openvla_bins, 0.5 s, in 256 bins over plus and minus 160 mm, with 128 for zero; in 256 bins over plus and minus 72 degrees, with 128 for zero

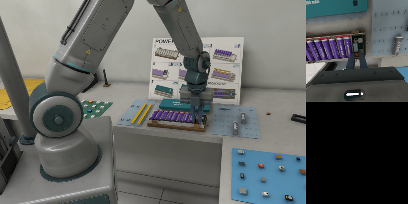R 163 62 857, 9 88 46, 95 6 -30, 13. Base. Camera 501, -8 -89 -46

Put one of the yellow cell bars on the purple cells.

126 118 123 128 128 128 30 128 128 128
